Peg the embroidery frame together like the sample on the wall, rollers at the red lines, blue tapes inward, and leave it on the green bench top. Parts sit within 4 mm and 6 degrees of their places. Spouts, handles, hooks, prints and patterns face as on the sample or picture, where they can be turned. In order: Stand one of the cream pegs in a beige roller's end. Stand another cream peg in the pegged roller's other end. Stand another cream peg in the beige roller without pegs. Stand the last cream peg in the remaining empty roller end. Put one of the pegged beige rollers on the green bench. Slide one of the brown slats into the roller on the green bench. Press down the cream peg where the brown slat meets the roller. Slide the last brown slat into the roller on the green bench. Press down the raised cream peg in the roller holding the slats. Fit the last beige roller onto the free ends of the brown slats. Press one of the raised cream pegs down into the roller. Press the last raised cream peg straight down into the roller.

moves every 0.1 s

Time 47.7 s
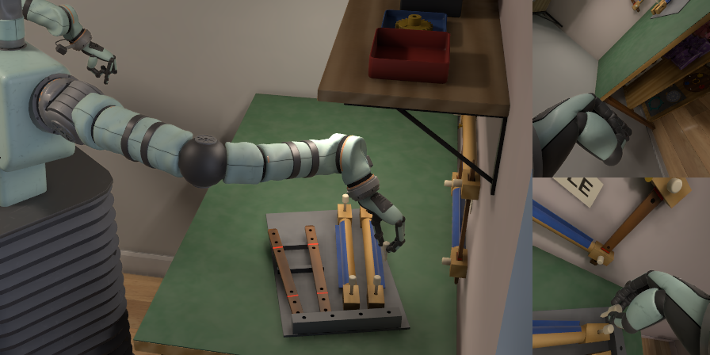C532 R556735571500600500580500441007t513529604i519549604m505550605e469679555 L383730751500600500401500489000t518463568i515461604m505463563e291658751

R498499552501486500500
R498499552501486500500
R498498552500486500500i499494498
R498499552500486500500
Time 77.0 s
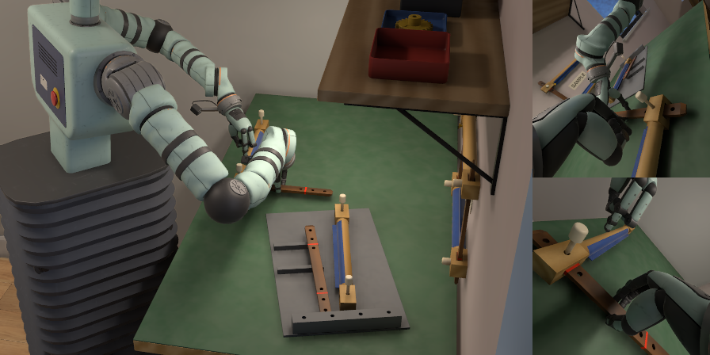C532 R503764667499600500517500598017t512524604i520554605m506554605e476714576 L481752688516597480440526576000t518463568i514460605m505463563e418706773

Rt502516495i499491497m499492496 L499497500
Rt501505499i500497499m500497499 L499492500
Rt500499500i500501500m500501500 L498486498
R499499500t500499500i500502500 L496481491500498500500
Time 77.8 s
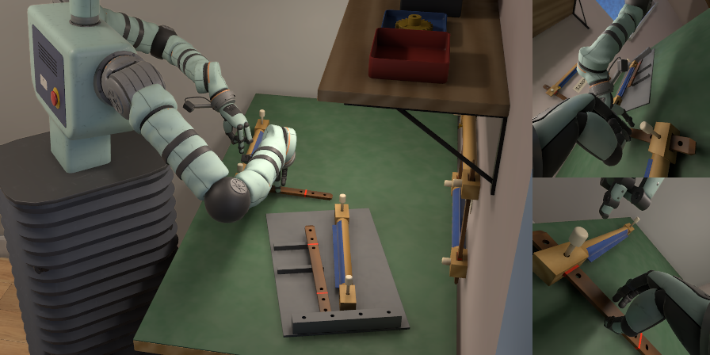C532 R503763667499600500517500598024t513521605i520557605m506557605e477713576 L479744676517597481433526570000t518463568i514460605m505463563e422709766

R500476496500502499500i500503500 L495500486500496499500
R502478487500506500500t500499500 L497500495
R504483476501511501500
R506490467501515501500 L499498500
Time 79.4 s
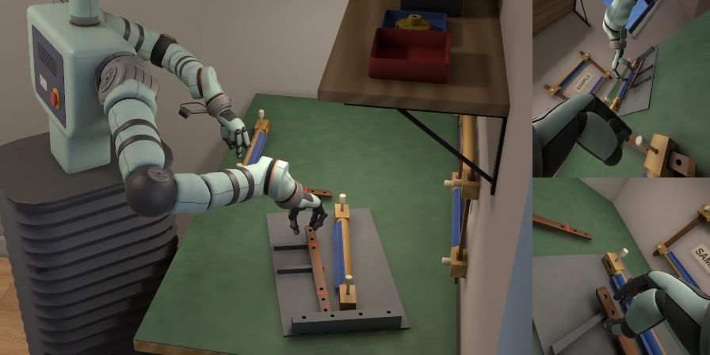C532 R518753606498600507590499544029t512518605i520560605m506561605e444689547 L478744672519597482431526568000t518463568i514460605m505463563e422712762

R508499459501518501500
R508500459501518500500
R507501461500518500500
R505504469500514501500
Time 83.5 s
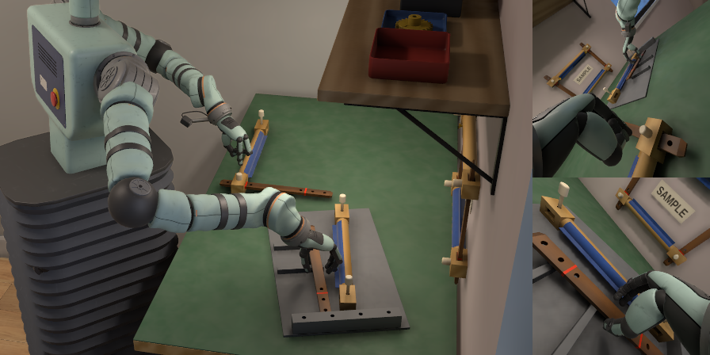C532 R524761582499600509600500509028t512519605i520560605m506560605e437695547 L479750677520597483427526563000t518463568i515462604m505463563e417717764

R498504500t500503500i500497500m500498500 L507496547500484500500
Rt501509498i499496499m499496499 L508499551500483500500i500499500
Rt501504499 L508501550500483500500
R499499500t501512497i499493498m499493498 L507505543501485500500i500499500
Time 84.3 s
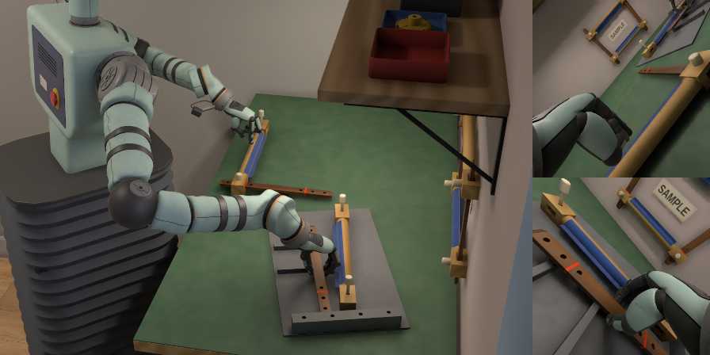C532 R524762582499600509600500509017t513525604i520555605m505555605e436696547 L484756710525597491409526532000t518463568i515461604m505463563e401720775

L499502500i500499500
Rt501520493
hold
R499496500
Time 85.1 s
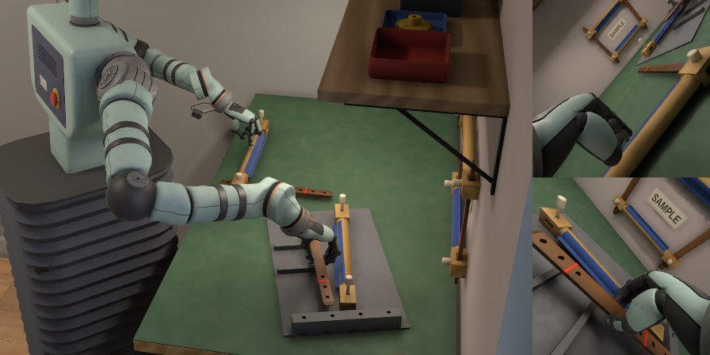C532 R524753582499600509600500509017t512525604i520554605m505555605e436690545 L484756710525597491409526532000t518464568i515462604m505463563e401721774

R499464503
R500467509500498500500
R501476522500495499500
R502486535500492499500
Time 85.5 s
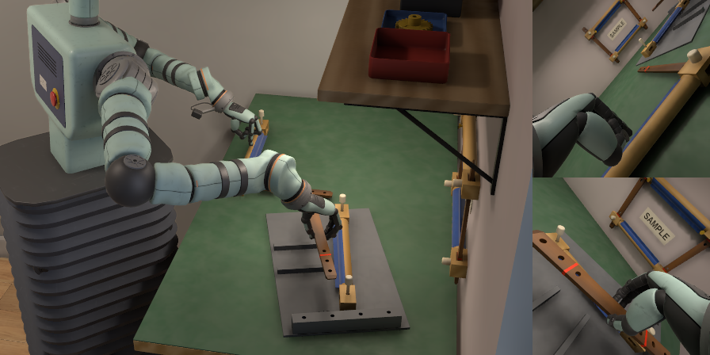C532 R524740587499600509599500513017t512525604i520554605m505555605e438682544 L484756710525597491409526532000t518464568i515462604m505463563e401721774

R503493545500489500500
R503497550499487500500
R503499552499487499500
R503499553500487499500e538496513 Le499500500
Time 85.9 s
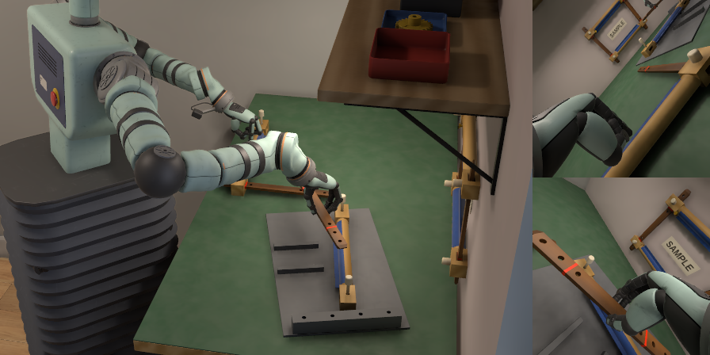C532 R525739605498600507596500528017t512525604i520554605m505555605e452679548 L485756710525597491409526532000t518464568i515462604m505463563e401721774

R503499553500487499500e540496517 Le500500499
R503499552500488499500e540498519 Le501500499
R504499552500488499500e537508521
R504498553500487499500e534524523 Le502497501
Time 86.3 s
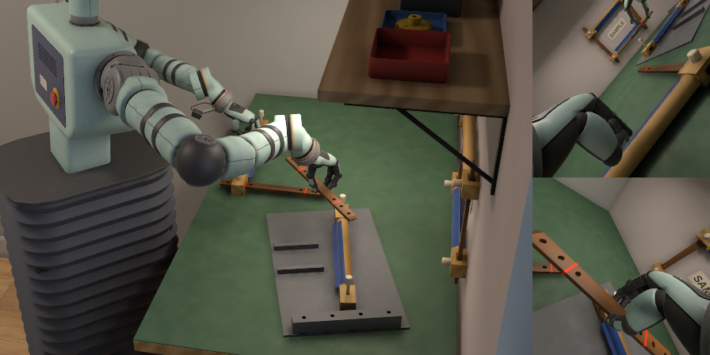C532 R527740631498600505588499548017t512525604i520554605m505555605e469679556 L484756710525597491409526532000t518464568i515462604m505463563e400721774

R503498553501487500500e530535526
R503499554501487500500
R503499554500486499500 L498499500
R503498555500486499500
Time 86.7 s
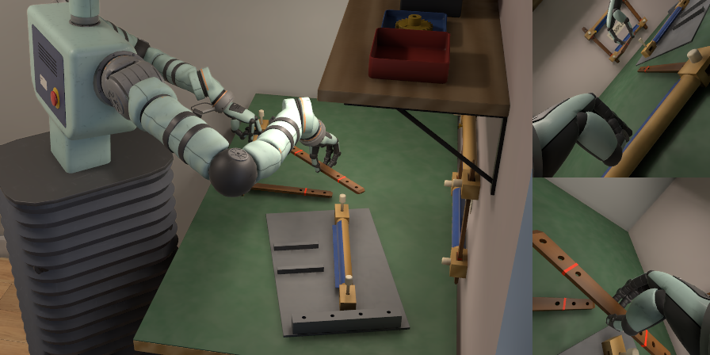C532 R529740655498600504576499565017t512525604i520554605m505555605e482694570 L484757710525597491409526532000t518464568i515462604m505463563e401720775

R503499554500487499500
R503499554500487499500
R503499553500488499500
R502499553500488499500
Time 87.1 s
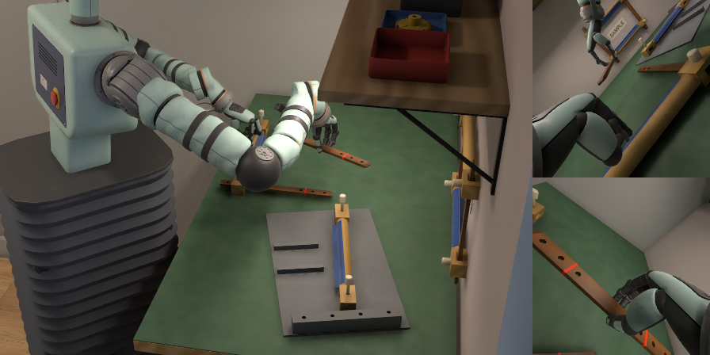C532 R531740679498600503562499578017t512525604i520554605m505555605e493703589 L484757710525597491409526532000t518464568i515462604m505463563e401720775

R503499552500487499500t503520493
R503499552500487499500
R503499553500488499500
R503499553500488499500
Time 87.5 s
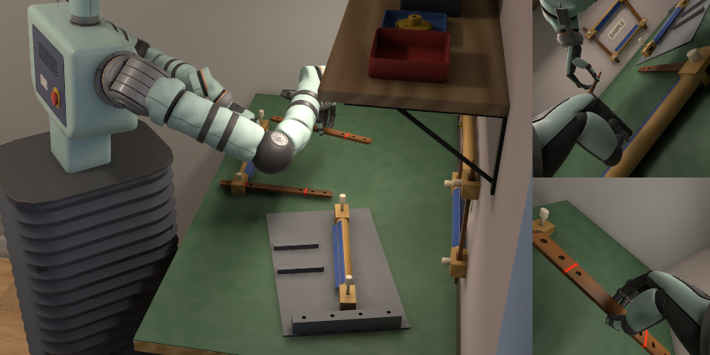C532 R532741702498600501546500589017t512525604i520554605m505555605e499705612 L484757710525597491409526532000t518464568i515462604m505463563e401720775

R503499552500487498500 L499499500
R503499552500487498500 L499500500
R503500551500488499500 L499501500
R503503548500489499500 L499503500
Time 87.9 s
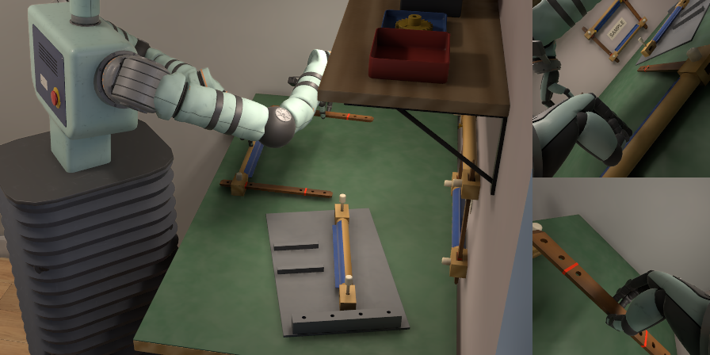C532 R534741725499600500527501596017t512525604i520554605m505555605e499703636 L484757710525597491409526532000t518464568i515462604m505463563e401721774

R502512537501491499500 L499504500
R501522525501494499500 L499504499
R501532512 L499502499
R500538503 L499500499
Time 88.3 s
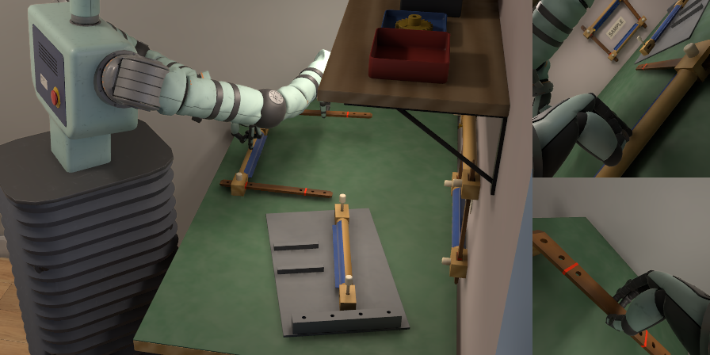C532 R534750738500600500517500599017t512525604i520554605m505555605e494702653 L484759710525597491409526532000t518464568i515462604m505463563e400722774

R499536499
R499529498
R499518498500500500500
R499506498
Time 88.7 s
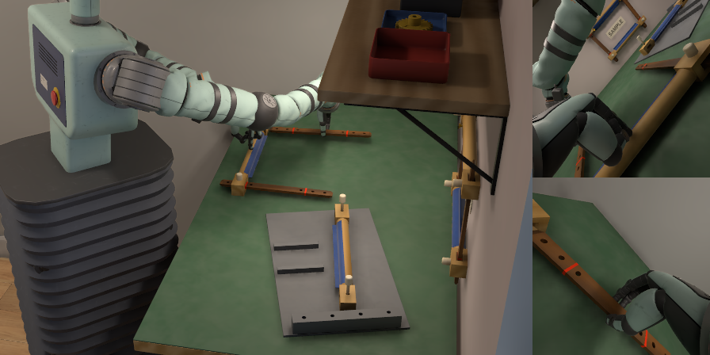C532 R535764738500600500517500599017t512525604i520554605m505555605e490706657 L484760710525597491409526532000t518464568i515462604m505463563e400722774

R498500499
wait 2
R499498498
hold
R499498498
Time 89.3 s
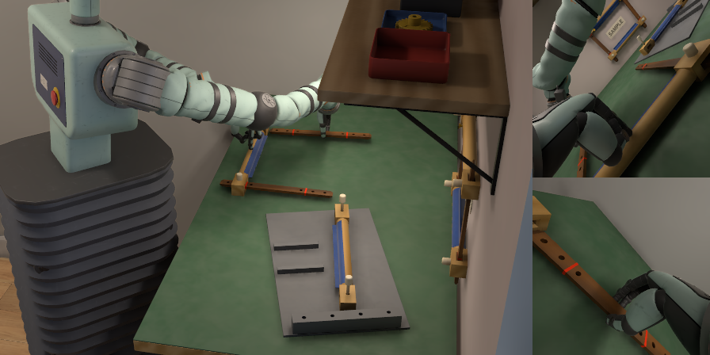C532 R535764738500600500517500599017t512525604i520554605m505555605e490706657 L484760710525597491409526532000t518464568i515462604m505463563e400722774

R499498497 L500499499
hold
hold
R498497499
hold
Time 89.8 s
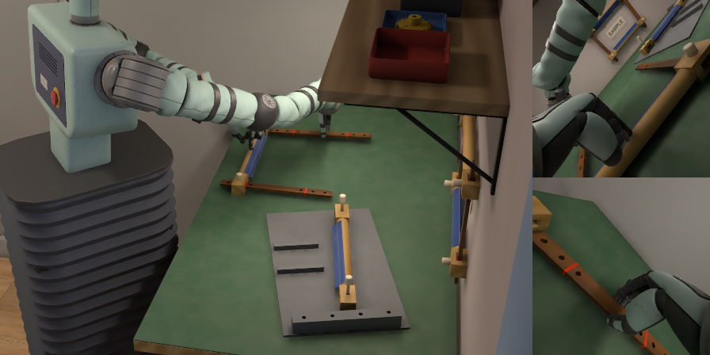C532 R535764737500600500517500599017t512525604i520554605m505555605e490706657 L485760710525597491409526532000t518464568i515462604m505463563e400722774

hold
R498498499500501501500
R497498499
R496498499501501501500 L499500499
R494498499501501501500
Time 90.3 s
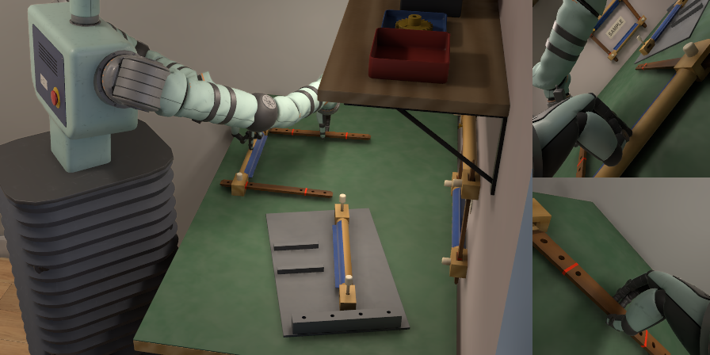C532 R534764738498600500518500598017t512525604i520554605m505555605e490707656 L485760710525597491409526532000t518464568i515462604m505463563e400722774

R491498500 Li499497501
R490498500500500501500
R489498500 Li499496501
R491498500 Li500497501
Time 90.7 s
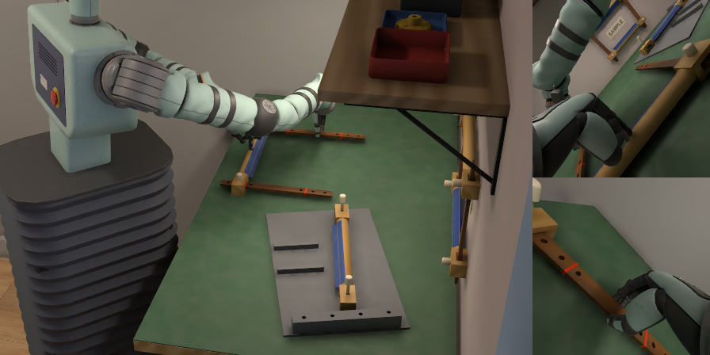C532 R531764738497600501519500598017t512525604i520554605m505555605e490709654 L484760710525596491409526532000t518464568i515462604m505463563e400722774

R495498500
Li499497501
Li499497501
Li499496501
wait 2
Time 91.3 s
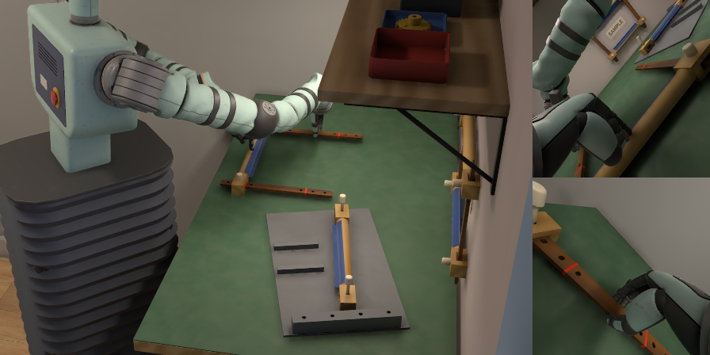C532 R529764738497600501519500598017t512525604i520554605m505555605e490709653 L484760710525597491409526532000t518463568i515461604m505463563e400722774

Li499496501
R499498500
Li499495501
hold
Li499495502
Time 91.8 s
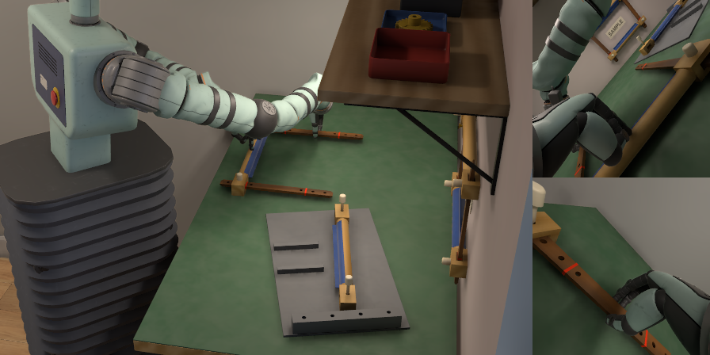C532 R529764739497600501519500598017t512525604i520554605m505555605e490709654 L484760710525597491409526532000t518463568i515461604m505463563e400722774

Li499494502
R496498499
R493498500 Li499497500
R489499501 Li500498500
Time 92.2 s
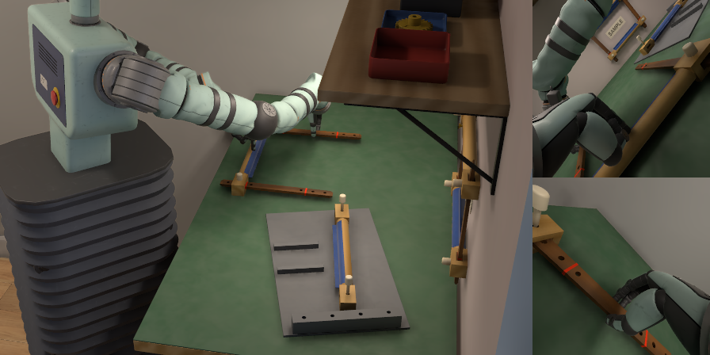C532 R527764739497600501519500598017t512525604i520554605m505555605e490710653 L485760710525597491409526532000t518463568i514456605m505463563e400722774

R485499502 Li500501500
R482498502 L499497500i500501500
R481498502 L499495500
R483498502 L500488499i500502499
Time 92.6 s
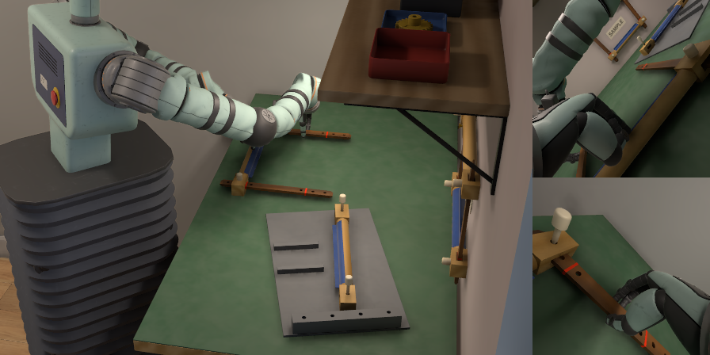C532 R521764740497600501519500598017t512525604i520554605m505555605e490712650 L484759710525597491409526532000t518463568i514457605m505463563e400722774

R486498501 L500481499i500502499
R490498500 L499481499i500503499
R494498500500500501500 L499486499i501503499
L499491499
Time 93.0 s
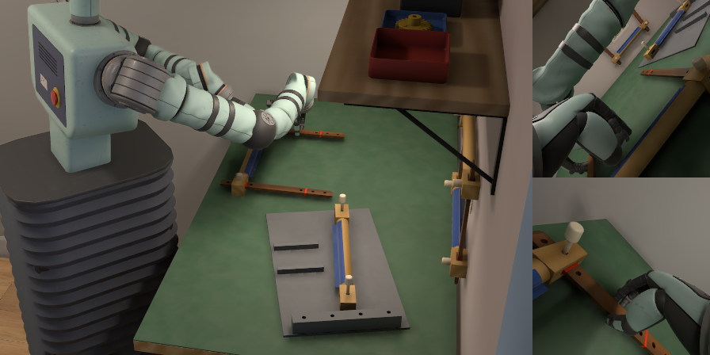C532 R516764740497600501519500598017t512525604i520554605m505555605e489714649 L485752710525597491409526532000t518463568i515460604m505463563e402719775

Li500502500
hold
hold
Rt501510497i499494498m500495498 L500496505500499500500i500499501
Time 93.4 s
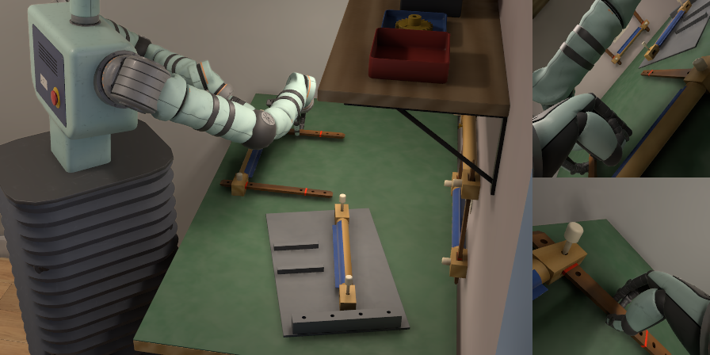C532 R516764740496600501519500598017t512525604i520554605m505555605e489714649 L485752710525597491409526532000t518463568i515461604m505463563e402719775

Rt499500500i500499500m500499500 L502492512500498500500
Rt500499500i500501500m500501500 L504490525500497500500
Rt500499500i500502500m500502500 L506489537500495500500
R499496499t500499500i500503500m500503500 L507488545500494500500
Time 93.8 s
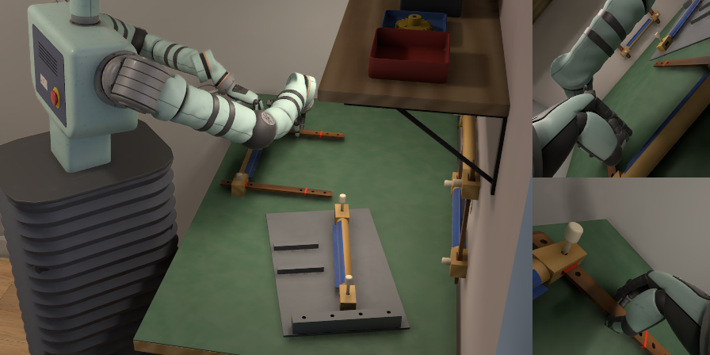C532 R516764740496600501519500598021t512522604i520556605m506556605e489714649 L487748723525597492407526527000t518463568i515461604m505463563e399714781

R499491499t500501500i500500499m500500499 L508488547500494500500
R500484494500502500500t500495500i500505500m500505500 L508490546501494500500
R501480487499504501500t500493500i500506500m500506500 L507493540501495500500
R503482474498507502500 L505496527500496500500e496487509
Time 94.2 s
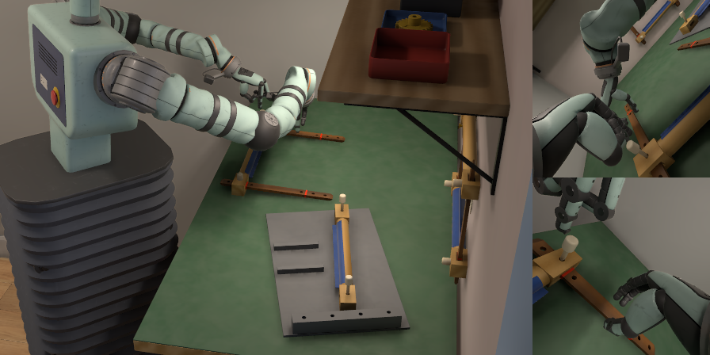C532 R517758737496600500523501597031t512518604i520561605m506561605e491713645 L490744743525597495405526519000t518463568i515461604m505463563e394706788

R505486461498510503500 L503498515
R506490452497512504500
R507492448496513504500
R507493448496514504500 L499499499
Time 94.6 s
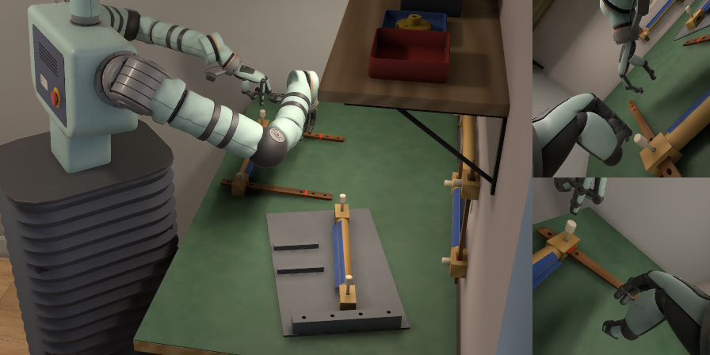C532 R520754716490599497541507591035t512516604i520563605m506563605e495713627 L491744745525597495405526518000t518463568i515461604m505463563e394704789

R507494448496515504500
R507494448496515505500
R508493447496514505500
R508493447496514504500
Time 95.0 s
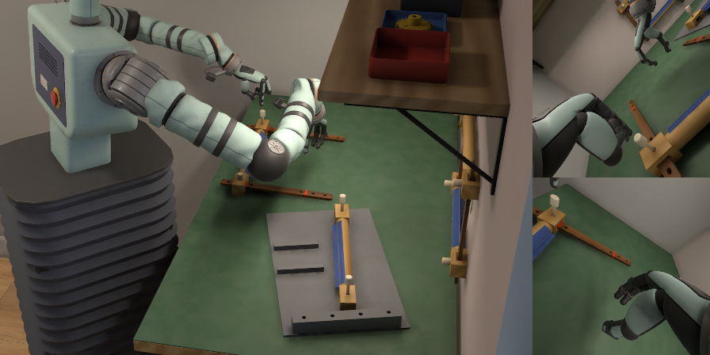C532 R524751693483598494560515579035t512515604i520563605m506563605e496710608 L491745745525597495405526518000t518463568i515461604m505463563e394704789

R507493447496514504500
R507494447496514505500
R507494447496515505500
R507493448496515504500
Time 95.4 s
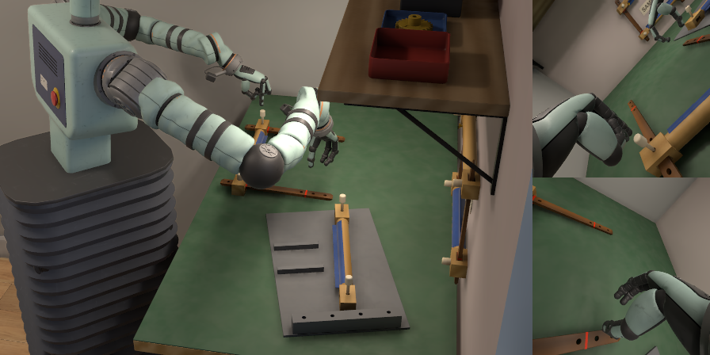C532 R528749669476597494574523563035t512515604i520563605m506563605e493703590 L491745745525597495405526518000t518463568i515461604m505463563e394704789

R507493448496514504500
R508493448496514505500
R507493448496514505500
R507493448496514504500
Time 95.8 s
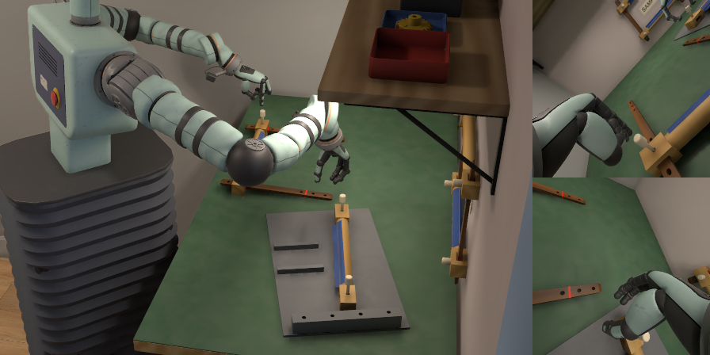C532 R532746646468595495584531544035t512515604i520563605m506563605e488692576 L491745745525597495405526518000t518463568i515461604m505463563e394704789

R507493448496514504500
R507493449495514504500
R507493449495514504500
R506493448496514504500
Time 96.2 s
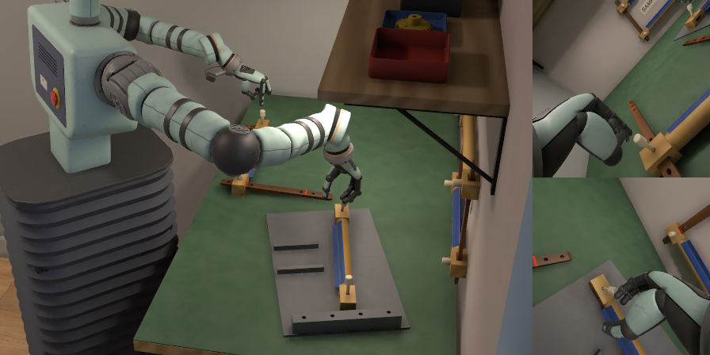C532 R535744626462592497589538525035t512515604i520563605m506563605e482680567 L491745745525597495405526518000t518463568i515461604m505463563e394704789

R506493448496514504500
R507494450496514504500
R506497453496513503500
R504507463497510502500
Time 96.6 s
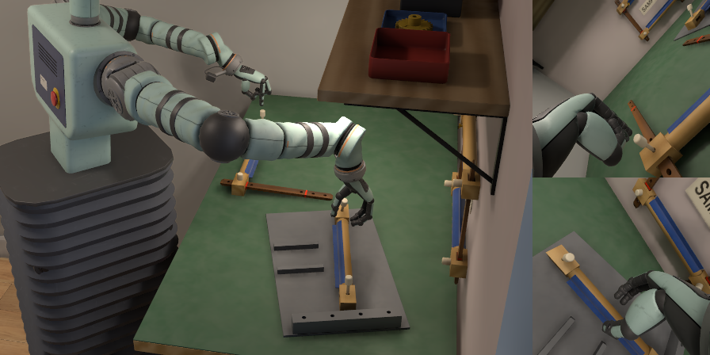C532 R539743601456590501590544502035t512515604i520563605m506563605e477670563 L491745745525597495405526518000t518463568i515461604m505463563e394704789

R502517476498506502500
R500523488499503501500e501522500
R499523496499501500500
R499514500
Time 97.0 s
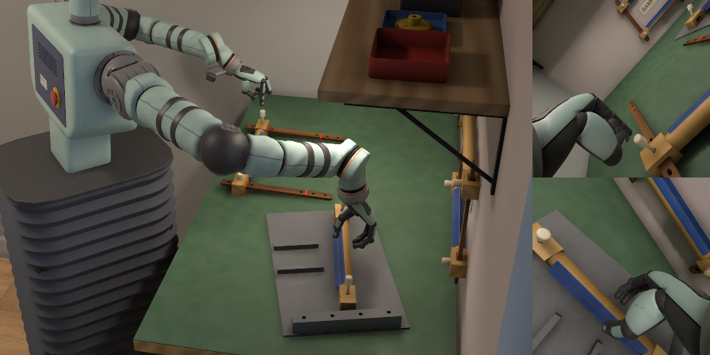C532 R539753596454589502589546497035t512515604i520563605m506563605e477677562 L491745745525597495405526518000t518463568i515461604m505463563e394703789

R499505501
hold
hold
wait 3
R498498501
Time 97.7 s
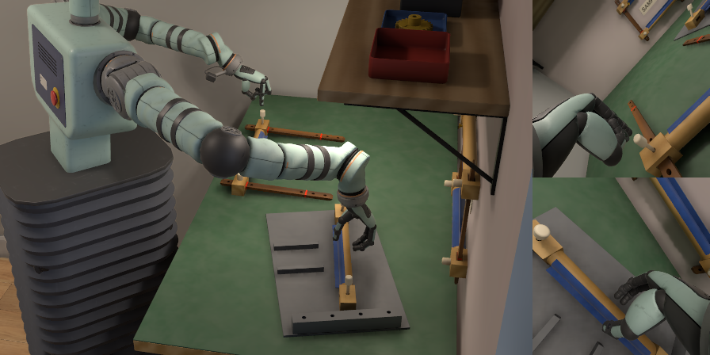C532 R539754597455589502589545497035t512515604i520563605m506563605e477678562 L491745745525597495405526518000t518463568i515461604m505463563e394703789

hold
hold
hold
L499501500
L500504500
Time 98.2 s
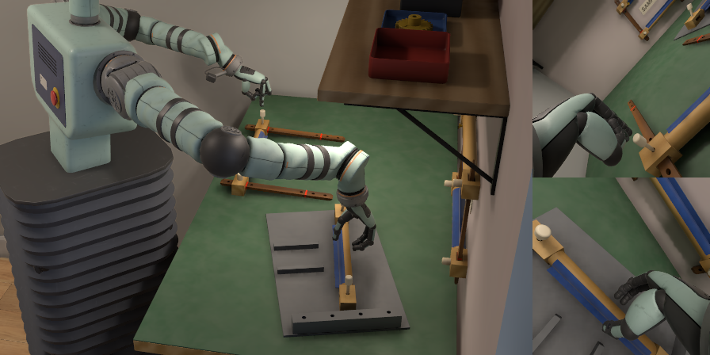C532 R539754597455589502589545497035t512515604i520563605m506563605e477678562 L491745745525597495405526518000t518463568i515461604m505463563e394704789

L500508500
L499511500
L498513500
L498513501
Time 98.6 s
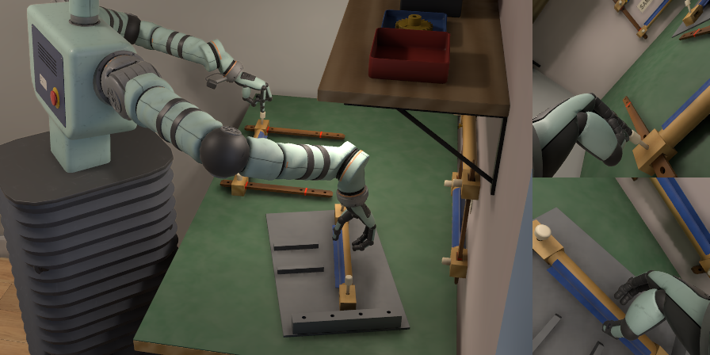C532 R539754597455589502589545497035t512515604i520563605m506563605e477678562 L491750745526597495405526518000t518463568i515460604m505463563e394706788

R499498501 L497515501i499498501
L498514501
L499510502
L499505501
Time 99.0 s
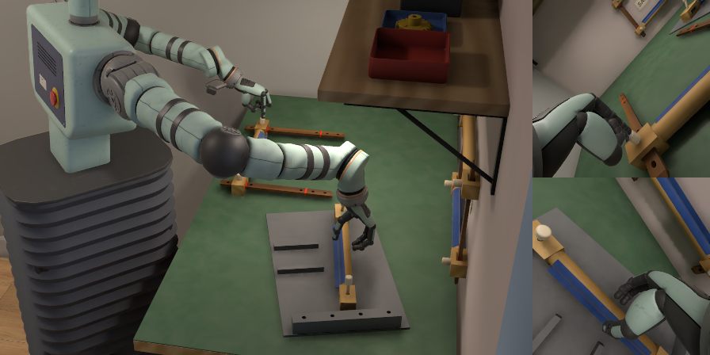C532 R539754597455589502589545497035t512515604i520563605m506563605e477678563 L491754745526597495405526518000t518463568i514458605m505463563e393709786

Li500501500
hold
L498502500i500502499
L499505500
L500508501
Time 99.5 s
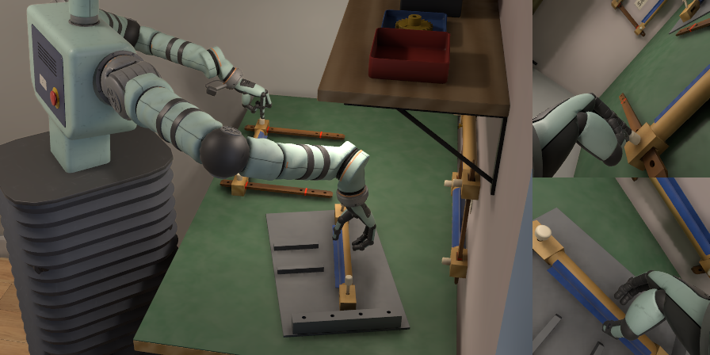C532 R539754597455589502589545497035t512515604i520563605m506563605e477678563 L491755745526597495405526518000t518463568i514460604m505463563e393710786

L500509501i500499500
L499510501i500499500
hold
hold
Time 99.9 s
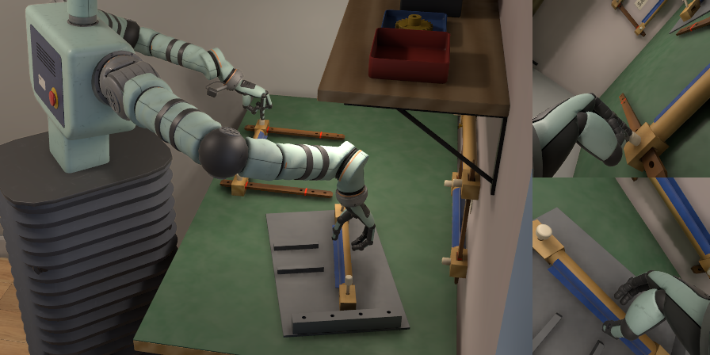C532 R539754597455589502589545497035t512515604i520563605m506563605e477679563 L491755745526596495405527518000t518463568i515461604m505463563e393710786

hold
L498509501
L497504501i499496501
L497499501i500498501
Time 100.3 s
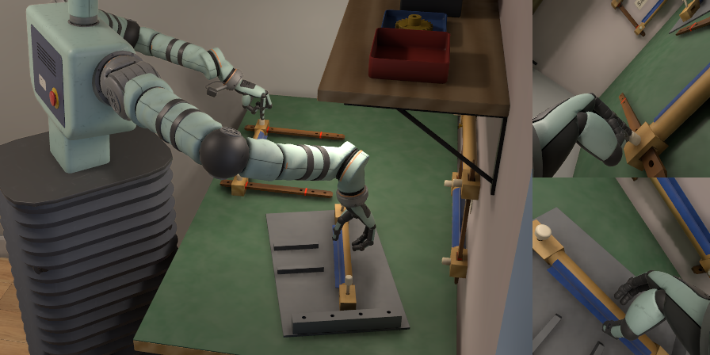C532 R539754597455589502589545497035t512515604i520563605m506563605e477679563 L491755745526597495405526518000t518463568i515460604m505463563e393710786

L498498501i500498501
L498498501
hold
hold
